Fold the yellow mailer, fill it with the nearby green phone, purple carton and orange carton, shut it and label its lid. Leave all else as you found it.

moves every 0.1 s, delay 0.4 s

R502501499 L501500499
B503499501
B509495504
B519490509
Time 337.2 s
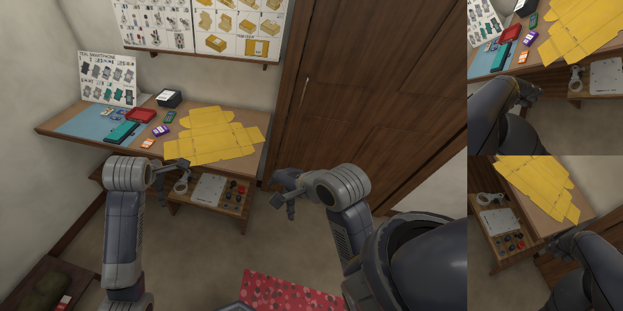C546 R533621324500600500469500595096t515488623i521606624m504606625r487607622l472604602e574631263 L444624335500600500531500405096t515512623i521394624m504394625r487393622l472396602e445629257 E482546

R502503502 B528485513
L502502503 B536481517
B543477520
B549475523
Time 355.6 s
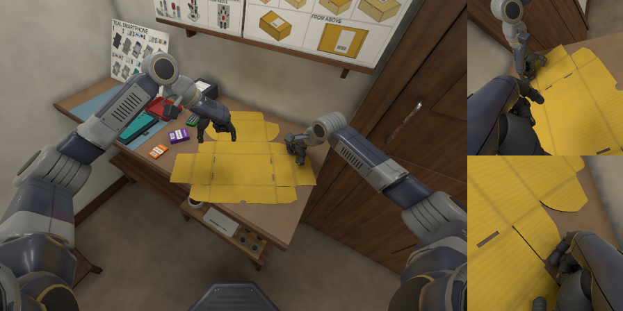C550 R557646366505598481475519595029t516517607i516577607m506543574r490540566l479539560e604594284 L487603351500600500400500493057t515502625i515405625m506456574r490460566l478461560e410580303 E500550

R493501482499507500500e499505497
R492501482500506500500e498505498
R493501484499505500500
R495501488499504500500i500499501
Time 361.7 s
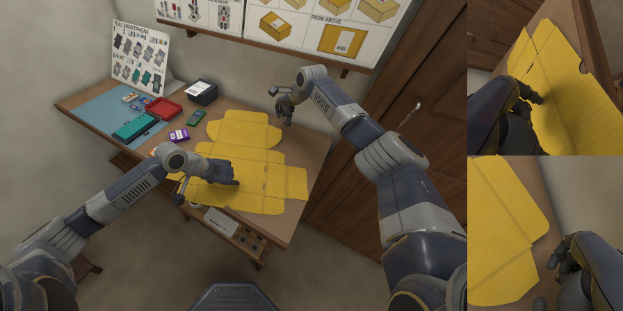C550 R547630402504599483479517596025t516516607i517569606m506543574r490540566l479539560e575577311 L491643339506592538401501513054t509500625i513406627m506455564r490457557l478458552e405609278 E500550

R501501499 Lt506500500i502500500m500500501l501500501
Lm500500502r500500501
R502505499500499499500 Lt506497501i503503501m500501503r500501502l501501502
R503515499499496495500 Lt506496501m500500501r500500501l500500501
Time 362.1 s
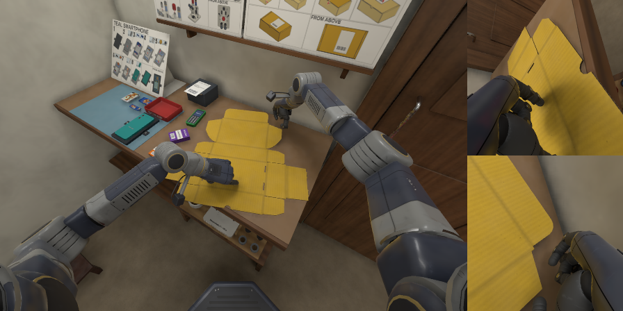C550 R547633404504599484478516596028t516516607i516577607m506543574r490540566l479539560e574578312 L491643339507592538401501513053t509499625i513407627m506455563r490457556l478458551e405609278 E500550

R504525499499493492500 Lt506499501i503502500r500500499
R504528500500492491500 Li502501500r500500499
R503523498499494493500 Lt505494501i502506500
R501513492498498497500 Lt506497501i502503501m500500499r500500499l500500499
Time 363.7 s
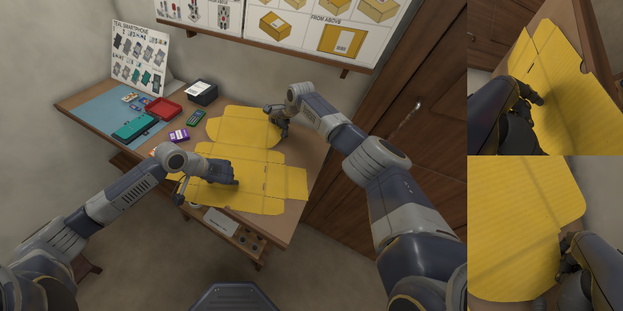C550 R547638397513597479473524593030t516516607i516579608m506543574r490540566l479539560e577579310 L491643339506592538401501514053t509500625i513406626m506456569r490459561l478460556e405609278 E500550

R496473474500490502500i501494498 Lm500500501r500500501
R498486485500494501500m500501501 Li503498500
Ri501496498
hold
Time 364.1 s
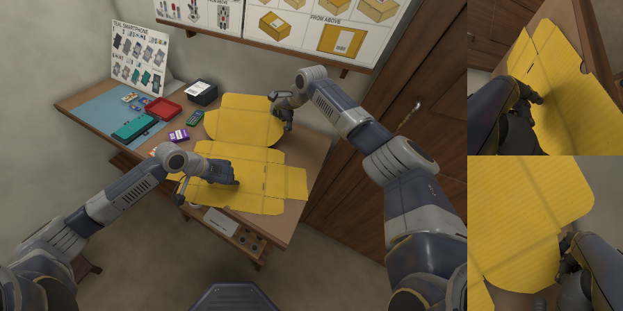C550 R545622388508597479468523592030t516516607i516579609m506543574r490540566l479539560e588577306 L491643339506592538401501513055t509501625i513404626m506456572r490460563l478460557e405609278 E500550

Lt506503500
R500500497500496500500 Li502499500
R500500492501489501500 Lm500500499
R501501489502483502500 Lr499500499l500500499
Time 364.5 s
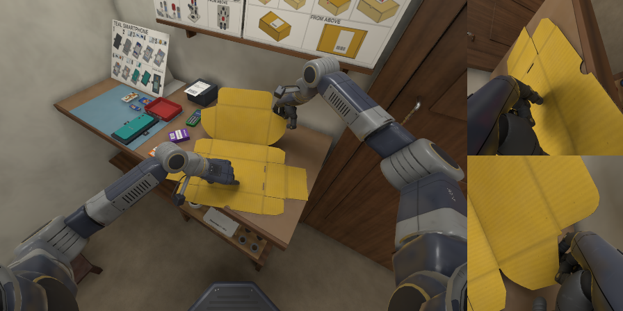C550 R545617383509598480461522589029t516516607i516577608m506543574r490540566l479539560e590576304 L491643339506592538401501513055t509500625i513404626m506456572r491460564l479460558e405609278 E500550

R501503487502481501500
R501504487501480501500i500499500
R501503487501480501500m500500501 Lt506504500
R501503487501481501500 Li502498500m500500501r500500501l500500501
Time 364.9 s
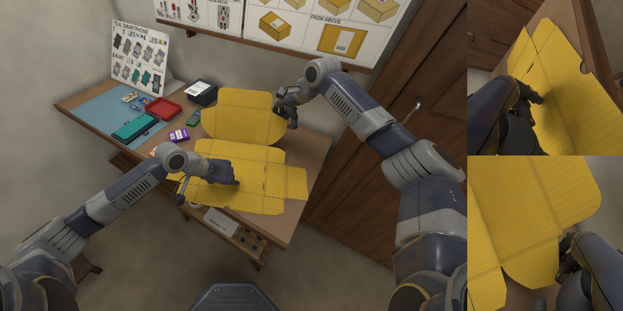C550 R545616381510598482452521585028t516516607i516576607m506544574r490540566l479539560e593578302 L491643339506592538401501513055t509500625i513404626m506456572r491460564l479460558e405609278 E500550

R501504487500481501500e501501499
R501504489500481501500i500500501 Lt506503500i502499500
R500504490500481501500 Lt506500501i502503501
R498506490500481501500i500501501 Lt506494501i502509501m500500498r500499498l501500498
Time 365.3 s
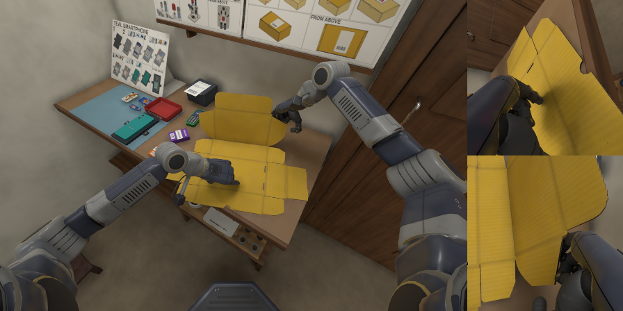C550 R545617376513598488428518567028t516516607i516576607m506544575r490540566l479539560e595581300 L491643339506592538401501513055t509500625i513404626m506456572r490460563l479460557e405609278 E500550

R495508491500481501500 Lt506490502i502513502m500500497r500500497
R491513497500482501500i500501500 Lt506489502i503514502m500500497r500500497l501499498
R485523506500485500500 Lt506492502i503510502m500500497r500500497l501499498
R484534515500489500500i500502500 Lt506495501i503507501m500500497l500500498
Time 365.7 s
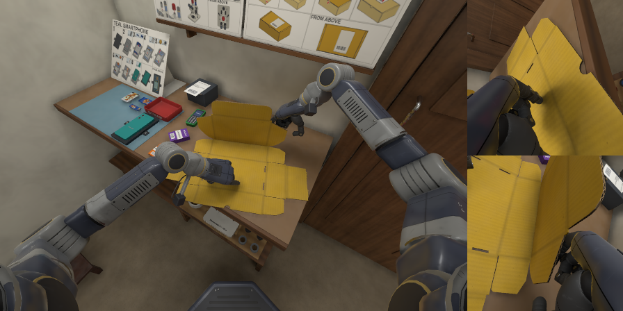C550 R545618372515599493412516544028t516516607i516576607m506544575r490540566l479539560e595582299 L491643339506592538401501513055t509500625i513403626m506456572r490460564l478460558e405609278 E500550

R491543521500497500500e471504514 Lt506497501i502506501m500500497r500499497l500500498
R499535515501503500500e482504508 Lm500500497l500500498
R501506494501505499500i500502501 Lt506499500i502503501r500499498l500499498
R500483475500506500500m500500499 Lt506501500i502502501m500499499r500499499
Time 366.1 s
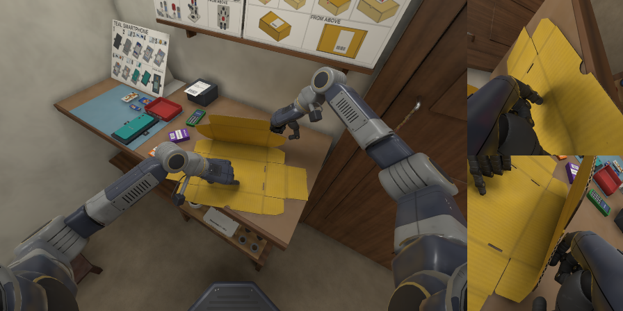C550 R541624372515599496404515522028t516516607i516576607m506544575r490540566l479539560e590583302 L490643339506592538401501513055t509500625i512404626m506456569r490460561l479460556e405609278 E500550

R497481464498505503500 Lt506501500i502501501m500500501r500499501l500500501
R495490460496505505500i500499500 Lt506502500i502500500m500500503r500500503l501501502
R494502459494506507500e516519478 Lt506503500m500500504r500501503l501501503
R494512461493507509500e513523475 Li502499500m500500504r500501503
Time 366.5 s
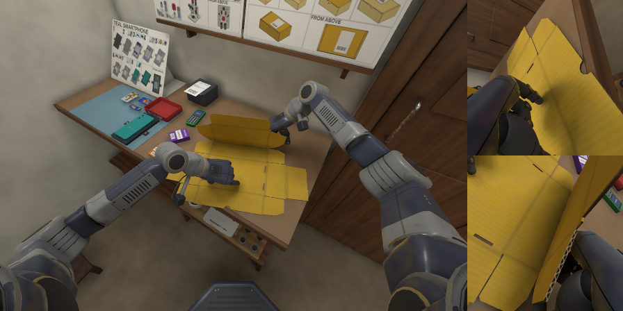C550 R538634375515599496404515524030t516516607i516578608m506544575r490540566l479539560e589587301 L491643339506592538401501513055t509500625i513404626m506456565r490459558l478459553e405609277 E500550

R496519466491508511500i500499500 Ll500500502
R497523471491506510500 L499509501496500501500t507504500i503499500m500500502r500500502l500500502
R497520481494502505500 L499509502490500502500m500500502r500500502
R499513491497500500500i500499503 L499509503485500503500
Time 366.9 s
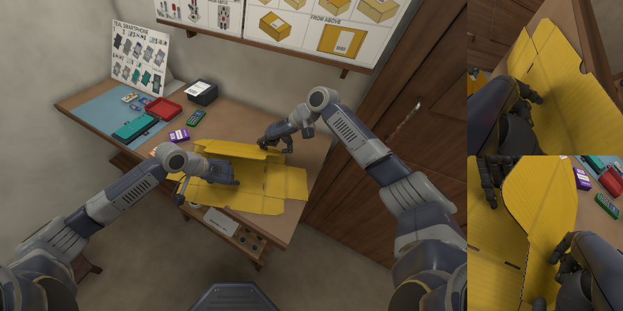C550 R535630358505599490405508531029t516516607i516578607m506544574r490540566l479539560e597595291 L491643339506592538401501513056t508501624i512404625m506456568r490459561l479460555e405609278 E500550

Ri500500504 L500508504483499503500i504499501l499500502
Rt503498501 L500508505482499504500t509502501m500500501r500500501
Rt504498501 L500509505481499504500l499500502
R502508501497501501500i500501503 L501508504483499504500t509498502i503503501
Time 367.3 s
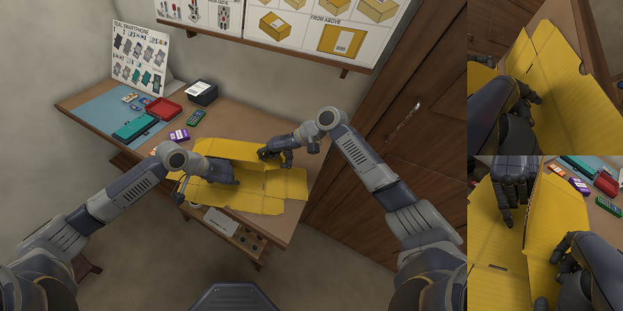C550 R534634350492598482408499538028t514518606i516577605m506544574r490540566l479539560e598602285 L491643339506595532401501514057t506501624i511402625m506456571r490459563l480460556e406607282 E500550

R503504507494505506500i499502503 L501509504489499503500t509492503i503508502
R504500513492508510500 L501509503t507484503i503515503m500500497r499499498l499499500
R504498515492510511500i499503501 Lt507476503i503522503r499500497l499499498
R503500517491511511500t498500500i499503501 Lt506478503i502520503m500500497
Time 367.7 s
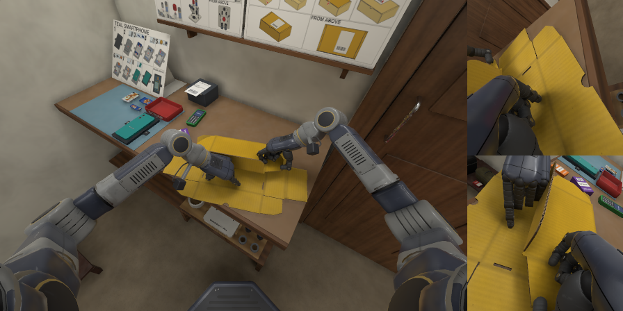C550 R534635350492598481408500538028t516516607i516575607m506544574r490540566l479539560e598602286 L490643339503599512401501515064t506507623i512400625m506456572r491460564l480461557e409603290 E500550

R503502518491511511500t497503500i500501500 Lt505482502i502517502m500500497r500500497l500500498
R508504519491511509500t496508499i501493498m500500498r500500498l500500498 Lt505487502i502512502m500500497r500499497l500499498
R520505521491511506500t497514498i502487495m500500497r500500497l501500497 Lt504490502i501509502m500500497l500499498
R532503518494510501500t496498500i500501498m500500501r500500501l501500500e503487508 L500511499t504494501i501506501m500500497r500499497l500499498
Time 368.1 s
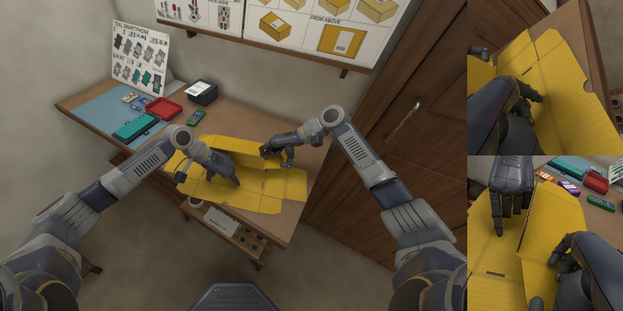C550 R534633353478594473412493547030t520515607i516577609m506544574r490540566l479539560e596602286 L490643339502600508401501514062t510506624i514402626m506456570r490459562l479460556e410603290 E500550

R542498509499509495500t497492501i499506500r500500502e513488498 Lt504496501i501504501l500499498
R546493501504507492500t498489501l500500502e518491490 Lt504492501i501507501m500499498r500499499
R547490496506506489500t500496500i500503501e520492486 Lt503494501i500506501r500499499
R539491496505505490500t501500500e517492488 Lt503496501i500504501r500499500
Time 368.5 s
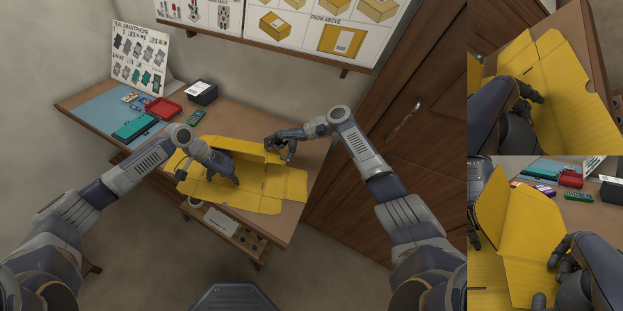C550 R539633362461585465423490563016t517525606i517569606m506544572r490540564l479539558e595599290 L490642339501600506401500514058t511503625i515404626m506456566r490459559l479459553e410602291 E500550

R521495498503502495500e507495496 Lt503497501i500503500m500500501r500500501l500501501
R506499500501500498500 Lt504498501i501501500m500501503r500501502l501501502
Lt504499501m500501504r500501503l501501503
Li501500500r500501503l501501503
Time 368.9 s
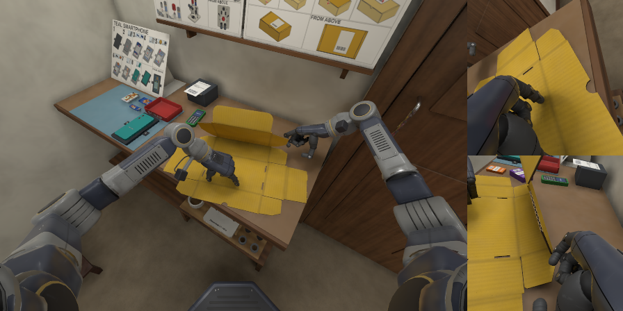C550 R559630363469591474429496571030t515515607i516577608m506544574r490540566l479539560e603597283 L490643339501600506401501514059t511503624i515404626m506455564r490458557l478458551e410602291 E500550

Lt504500500m500500503r500501503
Ll500501502
Lm500500502
R500501500 Lr500500501
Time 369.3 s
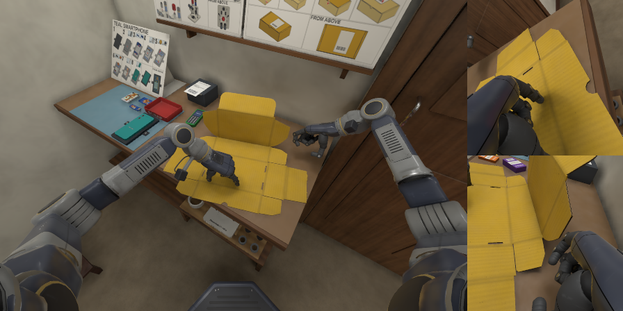C550 R562629363472593476430497571029t516516607i516578608m506544574r490540566l479539560e604596282 L490643339501600506401500514058t511503625i515403626m506456567r490459560l479459554e410602291 E500550

Lm500500502l500500501
R501501500 Lt504501500i500499500r500500501
Lr500500501l500500501
R501502501 Lm500500501r500500501
